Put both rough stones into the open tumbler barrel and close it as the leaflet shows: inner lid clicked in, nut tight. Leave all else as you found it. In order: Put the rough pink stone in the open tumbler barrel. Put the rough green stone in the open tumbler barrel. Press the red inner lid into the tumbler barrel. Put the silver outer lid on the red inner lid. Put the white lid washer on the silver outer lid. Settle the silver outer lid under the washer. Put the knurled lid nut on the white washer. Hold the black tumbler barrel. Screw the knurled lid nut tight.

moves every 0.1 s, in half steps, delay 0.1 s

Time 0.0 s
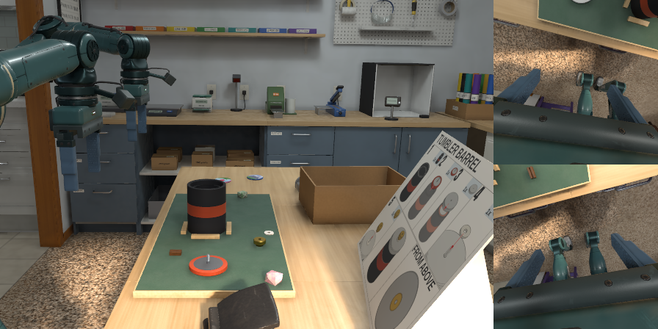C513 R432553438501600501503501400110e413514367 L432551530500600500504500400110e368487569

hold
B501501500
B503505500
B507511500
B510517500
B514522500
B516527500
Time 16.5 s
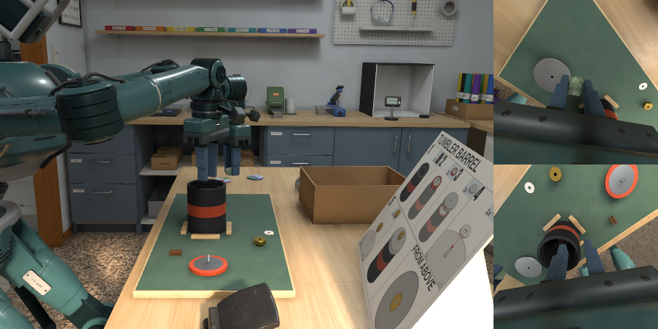C513 R482563476500600500463500407023e441522412 L490572528501600501553500415024e443514585

R508556410500466500500 L470468405500508500500e510478437
R507566413500466500500 L470476403500508500500e509486432
R508572420500468500500 L470488403500506500500e506490430
R507570422500470500500 L470496407500506500500
R506556438500476500500 L474502424
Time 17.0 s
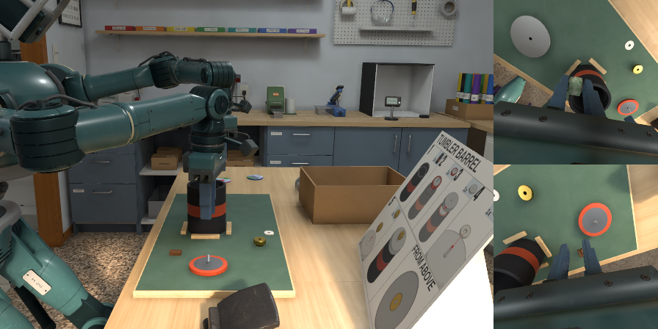C513 R484577456500600500489500401022e434528400 L483566505500600501548501412024e445511570

R504540454500482500500 L482504445498504500500
R503522476498490500500 L492502472
hold
L500500500
R500498502500500500500
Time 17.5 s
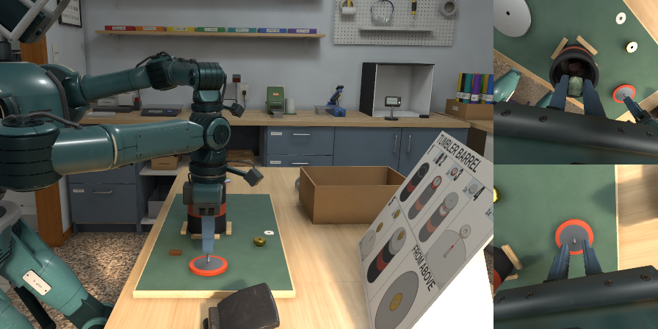C513 R485586445500600500503500400022e429532395 L479566493500600500545500411024e445511561

R500502502 L500504500
R502518502 L498522502
R501534504 L495542503
R502540502 L498560502
R500534500500500500484 L500564502
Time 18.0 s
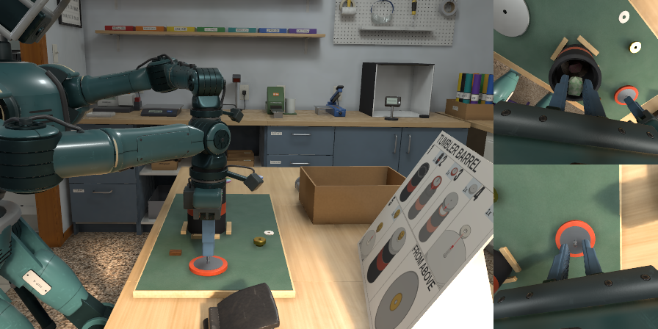C513 R485590446500600500503500400022e430533396 L478571493500600500545500411024e445514561

R500522500e500498500 L500560502
Re500496500 L502546500
L500524500
L500508500
L500500500
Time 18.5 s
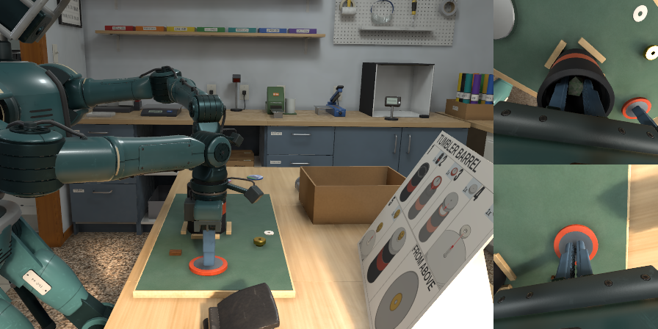C513 R485595446500600500503500400005e430535396 L478584493500600500545500411024e447520562

hold
hold
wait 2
L500500500502500500510
L500500500502500500504
L500500500500500500500
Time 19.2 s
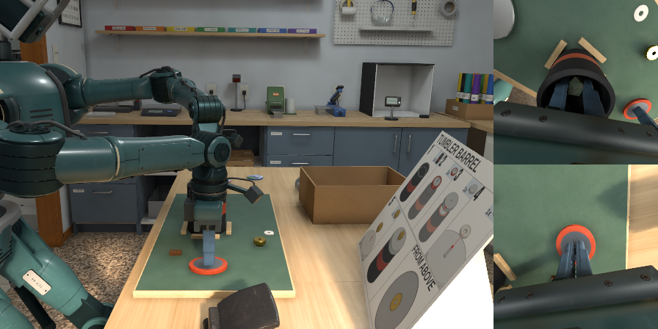C513 R485595446500600500503500400004e430535396 L478584493500600501545501411028e447520561

hold
L500496500
L500480500
R500496500 L500460500
R499476504 L500438500e494464499
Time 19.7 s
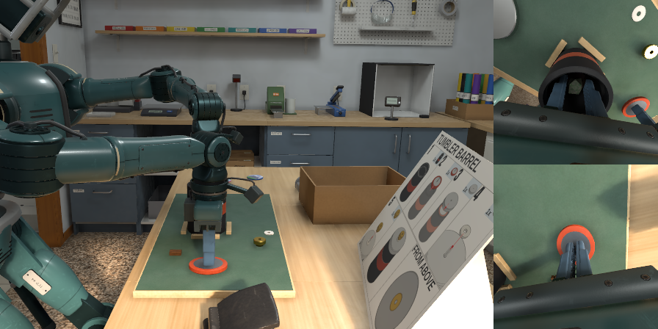C513 R485594446500600500503500400004e430534396 L478580493500600500545500411028e446518562

R499452512 L499428504e494460501
R497432532 L497428524500506500500e493462523
R494424552 L497444551500514500540e493472548
R493424566 L497466579500520500540e492482574
R494424570 L495488597500522500540e488494592
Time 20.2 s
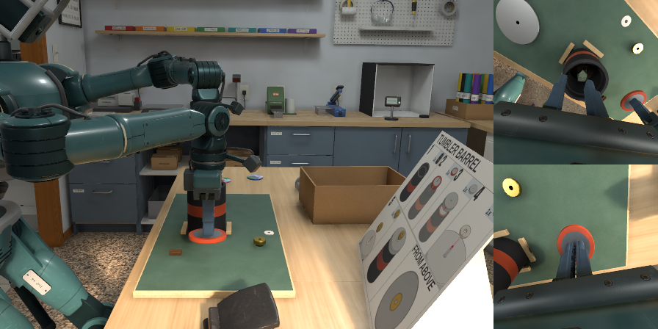C513 R484580454500600500503500400004e432530398 L478565500501600500539500408034e445511566

R492428572 L493504603500522502540e482502598
R491432576 L494518601500524502540
R491446584 L497542587502524500540
R492464592 L497568575502524500540
R491484596 L498584563502522500533
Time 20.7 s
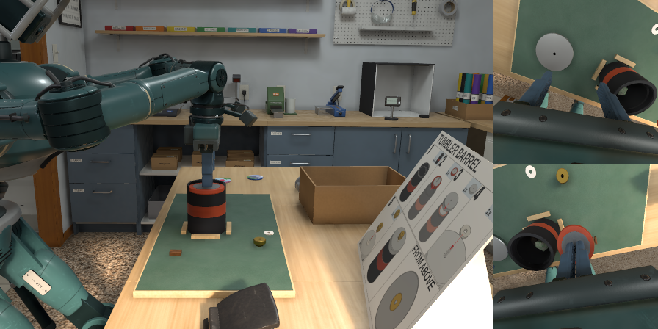C513 R482563474500600500503500400004e440522411 L477570525501600500519500402079e440512590

R491500594 L498584557500520500500
R491510576 L496570544500518500500e486528536
R494514554 L497548532500512500500
R496510526 L498524516502506500500
hold
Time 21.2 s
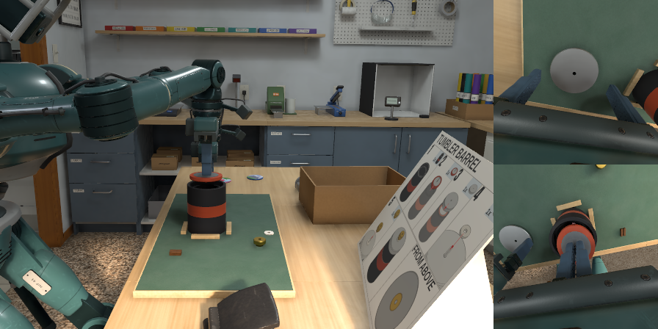C513 R480564494500600500503500400004e447521427 L476587537500600500504500400108e437521601

R500500500 L502500500
hold
L500504500
R502504500 L500522500
R504508501 L500540500
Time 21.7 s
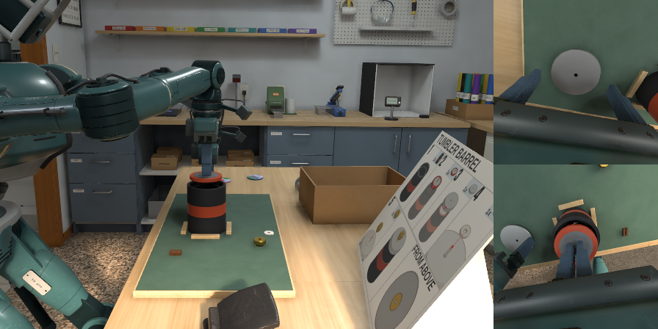C513 R480564494500600500503500400005e447521428 L476589537500600501503501400108e437523601

R504520501 L502548500
R500528500 L500542500498500500482
R500528500 L500526500
R500524500 L500510500500500500500
R500522500e499504496
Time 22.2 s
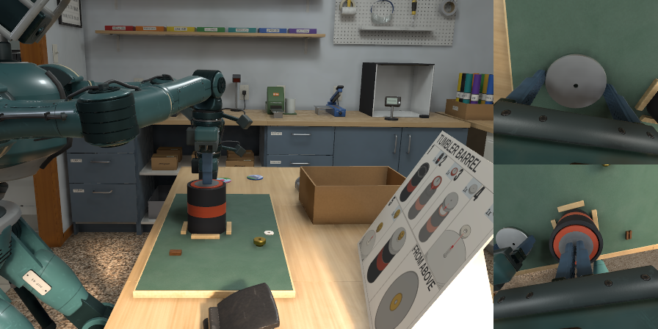C513 R480570494500600500503500400005e447524428 L476598537500600500503500400093e437527601

R500522500
R500522500500500500500
L500500500500500500496
hold
hold
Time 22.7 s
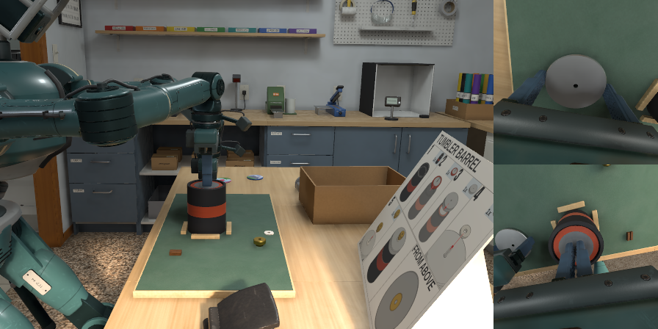C513 R480570494501600500503500400005e447523427 L476598537500600500503500400093e437527600

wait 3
L504502499
L506502501
L504502501
hold
hold
R502510500500500502511
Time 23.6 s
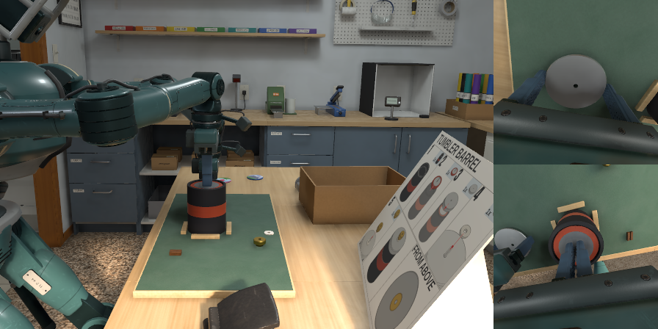C513 R480570494501600500503500400005e447523427 L476598537500600500503500400093e437527600

R502498500 L502498500
R500478500 L503476497
R501458496500500500522 L502450492
R508452473 L501424476
R519464443 L502412462e510458472
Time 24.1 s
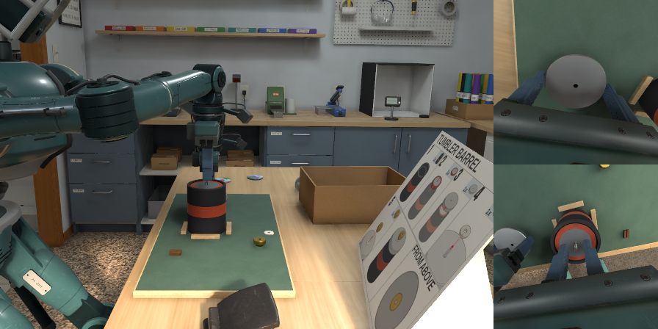C513 R481565493500600500503500400029e447521427 L477591536500600500503500400093e437525600

R529482416 L505408452e513450460
R534494401 L506410448
R538500396 L507416440
R536502393 L509426430
R536502395 L510448418
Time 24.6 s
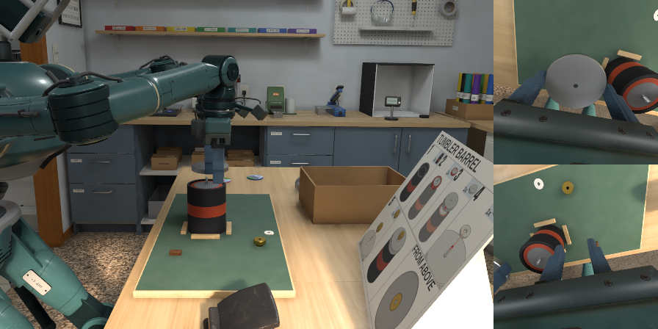C513 R489561470500600500503500400037e442520415 L478568523500600501503501400093e441514590

R535502397 L510466408
R529502414 L512488402e516492403
R519502441 L511504406498500500500e510498408
R511500470 L509510422e505504423
R505500489 L506510444
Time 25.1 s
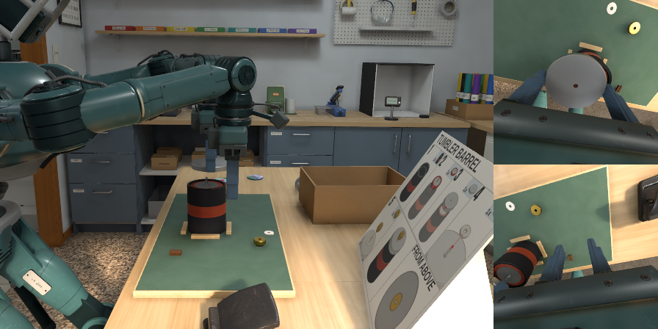C513 R496562449500600500503500400037e437521406 L481563499500600501503501400093e445510567

L504506472
L502502490
hold
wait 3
L498500502
hold
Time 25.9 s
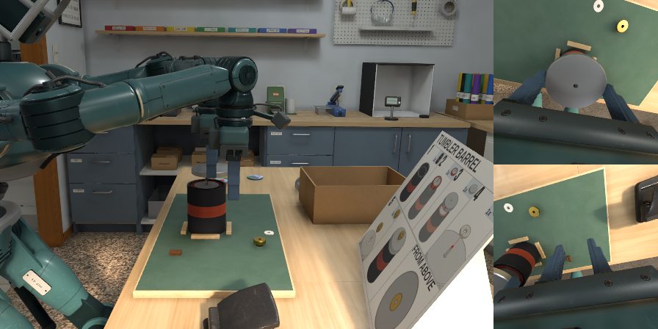C513 R496562448500600500503500400037e437521405 L482564493500600500503500400093e445511560

hold
hold
L490508500
L480516498
L484524498
L494526501
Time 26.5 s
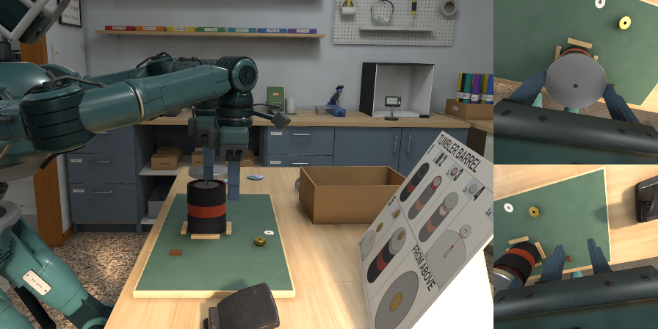C513 R496562448500600500503500400037e437521405 L479566493500600500503500400093e445512561

L500526502
L500522500
L500520500
L500518500
L500512500
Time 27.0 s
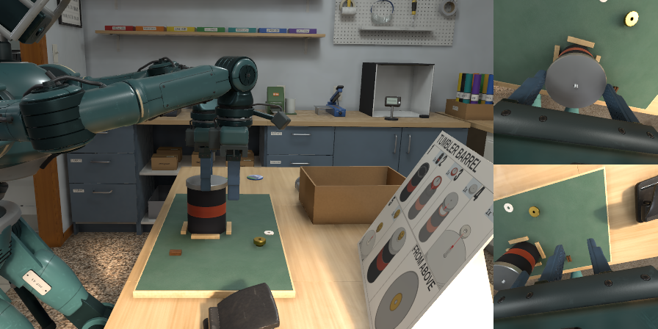C513 R496562448500600500503500400037e437521405 L478572493500600500503500400093e446516562

hold
hold
L500500500
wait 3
L500500500500500500511
hold
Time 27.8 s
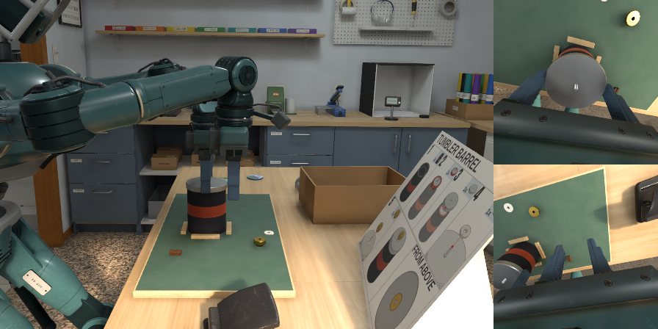C513 R496562448500600500503500400037e437521405 L478572493500600500503500400094e446516562

hold
hold
hold
L500492500
R500502502 L500480500
R507510516 L498466502498506491500
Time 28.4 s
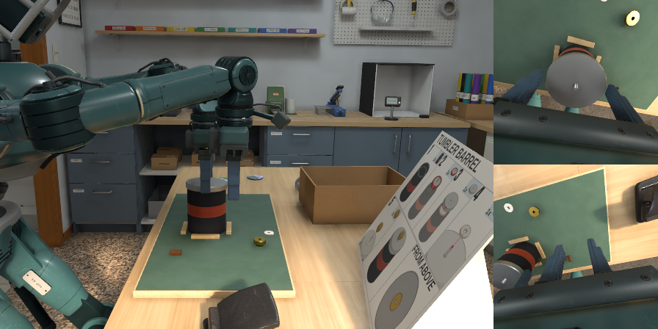C513 R496562448500600500503500400037e437521405 L478570493500600500503500400104e446515562

R515520534 L494460507494512482500
R527532555 L495468511491516475500
R534542569 L495482511490518471504
R536548578 L492494510490518471500
R536546578 L489498512488518471500
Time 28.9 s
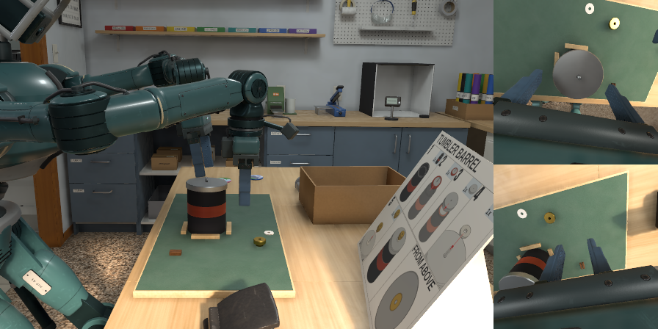C513 R502569461500600500503500400037e442524414 L477564495519598492490494401108e444510571

R537546580 L489502514488520471500
R537546580 L488506516490520471500e488498555
R536548578 L489508512490518471500e487498548
R536544576 L492508508488518471500
R529538562500500498500 L492510506488518471500
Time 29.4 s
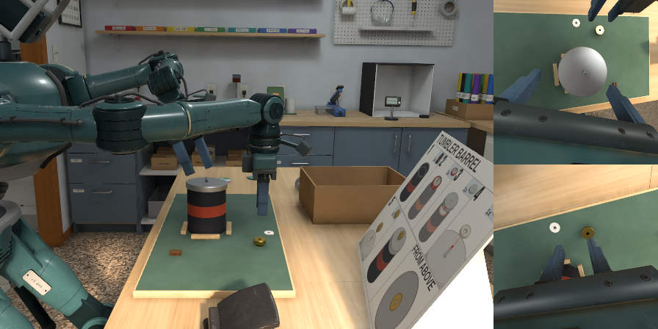C513 R512581481499600500503500400037e449529437 L474565498541588477471489405108e441510585

R522526548 L494514509490520471500
R513514525 L492516506490520471500
L492516506490518471500
L492518506490518471500
L492516506490518471500
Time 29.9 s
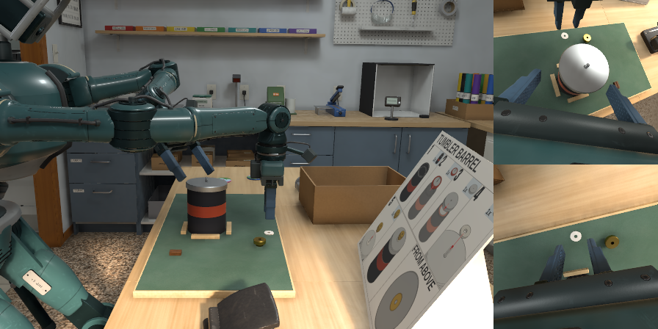C513 R516586490500600500503500400037e450531453 L472568500557572460452490413108e438515596

L492516506490518471500
L495514505488520471500
L496512501490518473500e483542529
Re498504500 L498510500493514476500e487534524
L500508498494512480500
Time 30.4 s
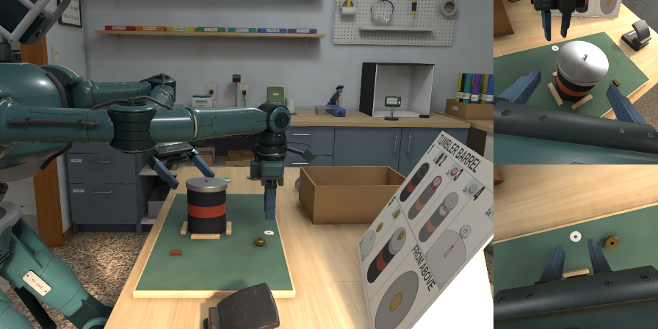C513 R516586490500600500503500400037e450532452 L470572501565550443436497423108e434528606

R500500500 L503508497493512484500
L510520490496508489500
L523528481
L529530472
L534526469
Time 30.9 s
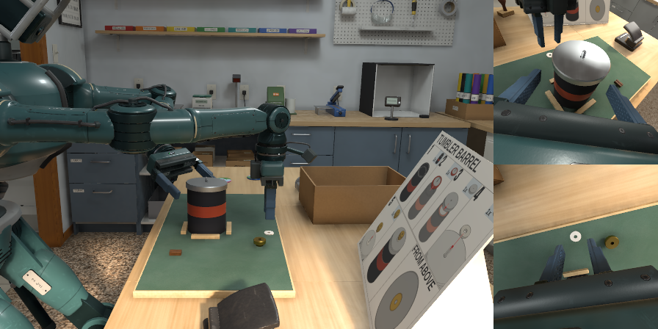C513 R516586490500600500503500400037e450532453 L473576498566543438431501427108e433535607

L534522469
L531518472e517506469
L520512482
hold
hold
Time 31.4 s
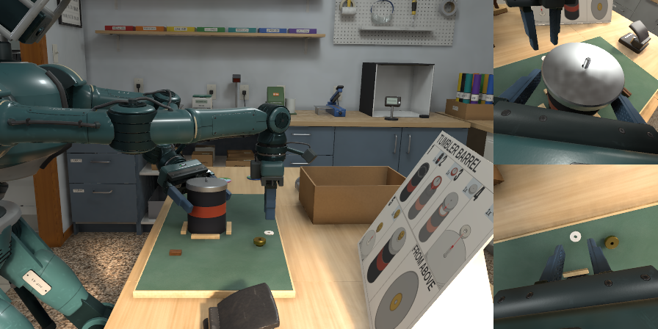C513 R516586489500600500503500400037e450532453 L480581491566543438431500427108e438538599

hold
R502520500
R502538500
R500548500
R500544500
R500532500
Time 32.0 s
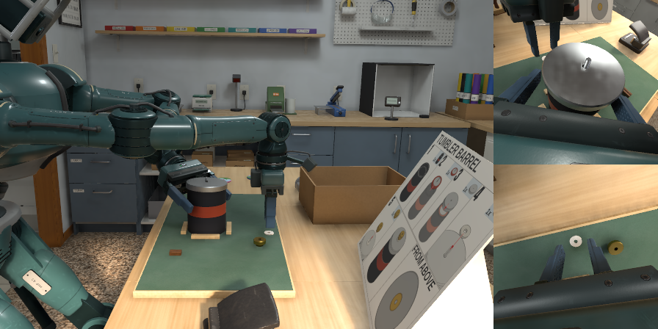C513 R516592490500600500503500400037e450535454 L480581491566543438431500427108e438538599

R500520500
hold
R500502500
hold
R500502500500500500480
hold
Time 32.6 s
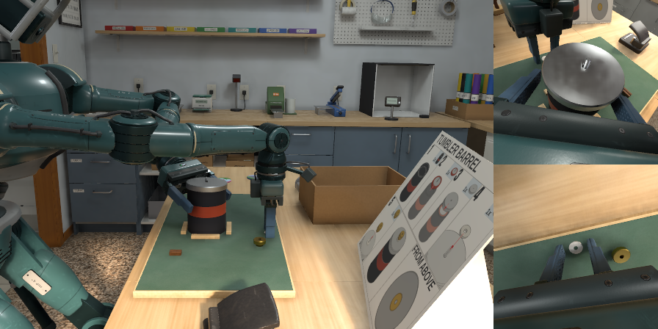C513 R516597490500600500503500400037e450537454 L480581491566543438431501427108e438538599

hold
hold
hold
hold
R500502500500500500496
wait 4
R496474499
